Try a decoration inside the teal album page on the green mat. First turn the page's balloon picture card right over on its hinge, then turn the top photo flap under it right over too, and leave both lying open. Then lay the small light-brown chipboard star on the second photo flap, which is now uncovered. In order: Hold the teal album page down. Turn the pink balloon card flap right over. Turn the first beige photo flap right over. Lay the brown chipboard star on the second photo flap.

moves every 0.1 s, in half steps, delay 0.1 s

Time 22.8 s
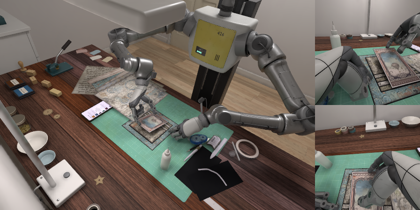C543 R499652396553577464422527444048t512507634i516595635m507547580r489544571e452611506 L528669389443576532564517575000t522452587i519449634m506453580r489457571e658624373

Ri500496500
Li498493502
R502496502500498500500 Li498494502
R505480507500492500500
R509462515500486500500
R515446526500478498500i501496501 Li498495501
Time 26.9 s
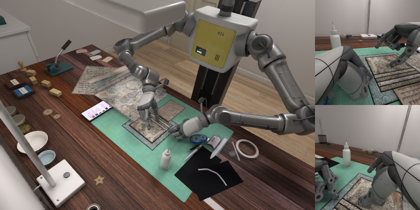C543 R506659392534580450449471419048t512507634i517595635m507547580r489544571e458631513 L528669389442575532564517575000t522452587i518448635m506453580r489457571e658623373

L500510502
hold
Li499496501
hold
R500502502t500497500i500503500 Li499497501
R503506504t499495500i500505500 Li499498501
R503510504 Li499497501
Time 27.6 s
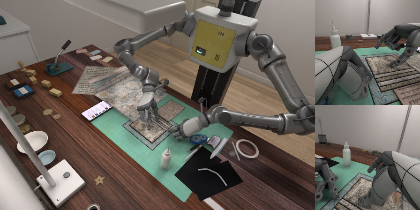C543 R506660392534580450449471419051t511505634i516597635m507547580r489544571e458632513 L528669389442575531564517575000t522452587i518448635m506453580r489457571e658624373

R500514502
R500514500
R500512500
R500510502500498500500
R500510502
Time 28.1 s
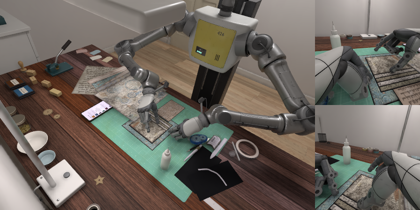C543 R506664392534580450449471419054t511503634i516599635m507547580r489544571e459633514 L528669389442575531564517575000t522452587i518448635m506453580r489457571e658624373

R498508498
R493508493
R488508488t500498500
R485508486 Li499498500
R488508490t500501500
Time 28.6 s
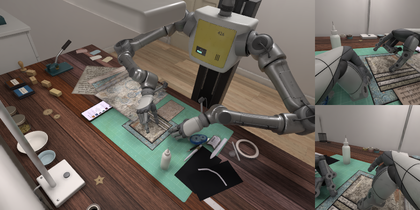C543 R505664390535580451450472418058t510499634i516599635m507547580r489544571e458631513 L528669389442575531564517575000t522452587i518447635m506453580r489457571e657624373

R493508495 Li499499500
R496506499t501505500 Li498494502
R498502502 Li499500500
R501496504t501506501
R501490504t501506501 Li499498500
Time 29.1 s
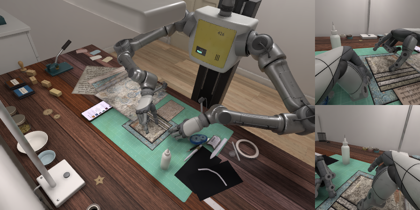C543 R505663390535580451449472418057t510500633i516599635m507547580r489544571e458631513 L528669389442575531564517575000t522452587i518447635m506453580r489457571e657624373

R500482502t501506501 Li499497501
R498474500 Li499496501
R496468499t501506500 Li500503499
R493466495 Li499499500
R493472495 Li501505498
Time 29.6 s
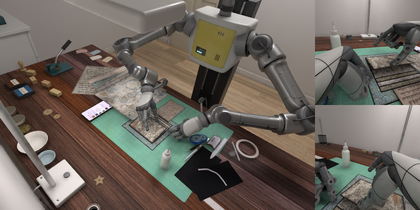C543 R505657390535580450450471419055t511502633i516599635m507547580r489544571e457628512 L528669389442575531564517575000t522452587i518447634m506453580r489457571e657624373

R495484497t501505501 Li500501500
Li501507497
Li500503499
Li500505498
R495492497500504500500
R489476494500510500500 Li501507497
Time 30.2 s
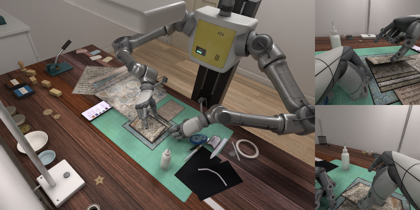C543 R504655389535580451449471419055t511502634i516599635m507547580r489544571e456627511 L528669389442575531564517575000t522452587i519448634m506453580r489457571e657624373

R481460487498516500500 Li501508497
R472450481498522502500 Li501509496
R465448472500526502500t501506500 Li502509496
R457454465502526500500 Li502510495
R452464460504526497500
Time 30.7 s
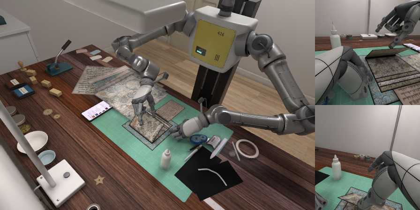C543 R496643384525580446435472429055t511502634i516599635m507547580r489544571e457623504 L528670389443576531564517575000t522452587i520456631m506453580r489457571e657624373

R450474456506528497500
R449486454506528497500 Li500504499
R447496452506528497500
R449508452506528499500t500501500 L505496503
R449516454506528499500t500498500 L506484501i500505497
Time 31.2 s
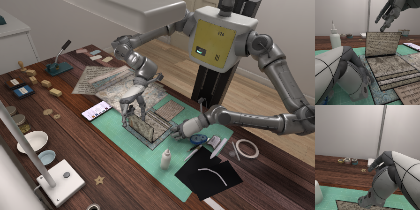C543 R484640373517582446420479443049t512508634i516599635m507547580r489544571e461618492 L528670389443576532564516575000t522454587i522458631m506453580r489457571e658624373

R456508459504522497500t500497500e523500459 L512462500i498500500
R467480463499514496500t499495500 L522440500500498500500i498495502
R475450464497508494500 L535422502500496500500i499496502e531438491
R476424457494506491500t500497500 L548410508500496500500i499497501
R480414453494506489500 L557406514500494500500i499498501
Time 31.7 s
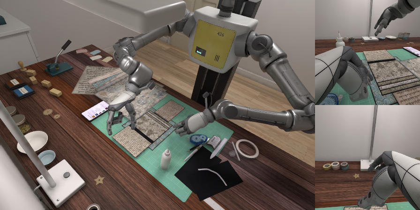C543 R474635361513583445412484455054t511504634i516599635m507547580r489544571e465613483 L534657389442576530562517577000t522453587i519453633m506453580r489457571e665611372

R483410450494506489500 L562406518500494500500
R482420442494506489500e531456446 L562406518500494500500i500498501
R477442429494506487500 L562406518500494500500i500497501
R474472423494506489500 L562406520502492500500
R473496428494506491500 L562406520502494500500
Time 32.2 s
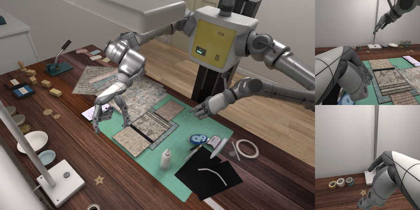C543 R468616344520578441409493460055t511503634i516599635m507547580r489544571e473600468 L551632392440576526557517581000t522452587i519450634m506453580r489457571e680589376

R478508443495506493500 L562406520500494500500
R483510460495504495500 L562404520500494500500
R490508479 L558410518500494500500
R495504495496502501500 L549420516500494502500
R496500503 L539438513502496502500
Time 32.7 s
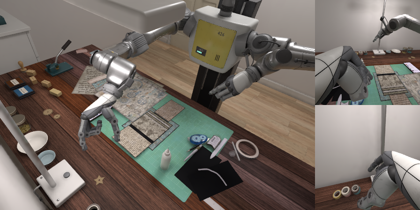C543 R464618332522576438407496462055t511503634i516599635m507547580r489544571e481596460 L568607396438576522551517584000t522452587i519450634m506453580r489457571e696559394

L526456510502498500500
L515472505
hold
hold
L500498502
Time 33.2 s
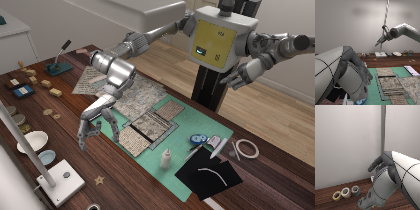C543 R464618332521575438407496463055t511503634i516599635m507547580r489544571e481596460 L572601397439576521550516585000t522452587i519450634m506453580r489457571e700550404

hold
hold
R501498504
hold
R501496504
hold
